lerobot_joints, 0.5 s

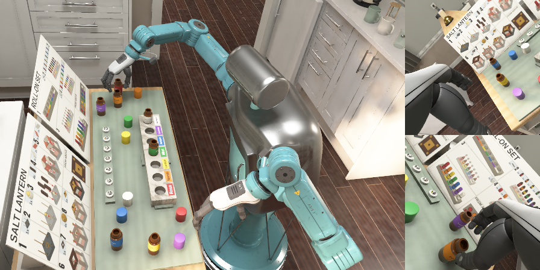R joints 138 68 -104 105 92 -62 20, 590 -312 110, 6 2 -100, 94 34 7, 50, tips 15 15 124, 21 79 125, 4 80 125. L joints 43 99 30 114 106 -102 29, 387 415 247, 0 0 -100, -100 0 0, 96, tips 15 12 123, 21 -106 124, 4 -106 125. Torso joints 136. Base. Camera 641 880 996, -25 -69 -68, -97 22 13
{"right_j1.pos": 137.8, "right_j2.pos": 67.5, "right_j3.pos": -103.7, "right_j4.pos": 104.9, "right_j5.pos": 91.7, "right_j6.pos": -62.2, "right_j7.pos": 19.5, "right_grip.pos": 52, "right_thumb_x.pos": 14.7, "right_thumb_y.pos": 14.7, "right_thumb_z.pos": 124.3, "right_index_x.pos": 21.0, "right_index_y.pos": 79.3, "right_index_z.pos": 124.9, "right_middle_x.pos": 3.6, "right_middle_y.pos": 79.5, "right_middle_z.pos": 125.3, "left_j1.pos": 42.5, "left_j2.pos": 99.1, "left_j3.pos": 30.0, "left_j4.pos": 113.8, "left_j5.pos": 105.7, "left_j6.pos": -102.5, "left_j7.pos": 28.8, "left_grip.pos": 100, "left_thumb_x.pos": 15.1, "left_thumb_y.pos": 12.0, "left_thumb_z.pos": 123.1, "left_index_x.pos": 21.2, "left_index_y.pos": -105.6, "left_index_z.pos": 124.2, "left_middle_x.pos": 4.1, "left_middle_y.pos": -106.2, "left_middle_z.pos": 125.3, "t1.pos": 136.1, "forward.pos": 0.0, "left.pos": 0.0, "turn_left.pos": 0.0}

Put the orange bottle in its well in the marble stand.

{"right_j1.pos": 133.5, "right_j2.pos": 69.1, "right_j3.pos": -104.9, "right_j4.pos": 107.5, "right_j5.pos": 87.6, "right_j6.pos": -57.8, "right_j7.pos": 21.3, "right_grip.pos": 35, "right_thumb_x.pos": 14.9, "right_thumb_y.pos": 22.8, "right_thumb_z.pos": 124.3, "right_index_x.pos": 21.0, "right_index_y.pos": 72.5, "right_index_z.pos": 125.0, "right_middle_x.pos": 4.5, "right_middle_y.pos": 70.0, "right_middle_z.pos": 125.2, "left_j1.pos": 42.6, "left_j2.pos": 99.1, "left_j3.pos": 30.0, "left_j4.pos": 113.8, "left_j5.pos": 105.7, "left_j6.pos": -102.5, "left_j7.pos": 28.9, "left_grip.pos": 100, "left_thumb_x.pos": 15.1, "left_thumb_y.pos": 12.0, "left_thumb_z.pos": 123.1, "left_index_x.pos": 21.2, "left_index_y.pos": -105.6, "left_index_z.pos": 124.2, "left_middle_x.pos": 4.1, "left_middle_y.pos": -106.2, "left_middle_z.pos": 125.3, "t1.pos": 136.1, "forward.pos": -0.1, "left.pos": -0.1, "turn_left.pos": 0.0}
